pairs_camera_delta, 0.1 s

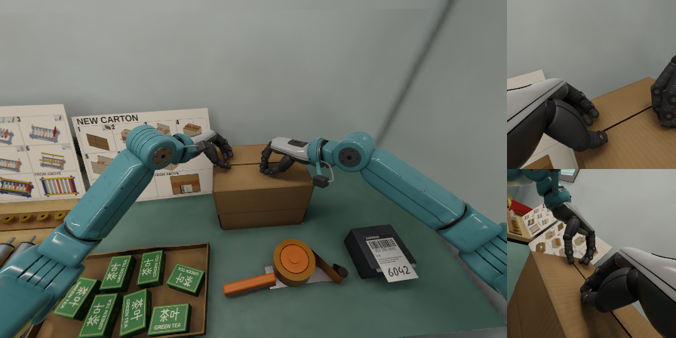R 34 2 549, -46 56 68, -64 -75 18, 0, tips 15 42 123, 21 51 125, 4 51 125. L -73 -27 575, 55 52 65, -1 78 -62, 23, tips 15 -26 125, 21 -67 125, 4 -62 123. Base. Head 0 44. Camera 592, 0 -72 -69

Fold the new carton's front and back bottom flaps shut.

R: position x=+1 y=+2 z=+2 rotation rx=-0.4 ry=+0.1 rz=-0.1 thumb thumb_x=+3 thumb_y=+23 thumb_z=-10 index index_x=-2 index_y=-17 index_z=-7 middle middle_x=+1 middle_y=-8 middle_z=-4 | L: position x=-3 y=+3 z=+3 rotation rx=-0.9 ry=+0.0 rz=-0.1 grip=+1 thumb thumb_x=-1 thumb_y=+0 thumb_z=+0 index index_x=+0 index_y=+1 index_z=+0 middle middle_x=-1 middle_y=-2 middle_z=+1 | base forward=+0 left=+0 turn_left=+0.0 | head pan=+0.1 tilt=+0.0
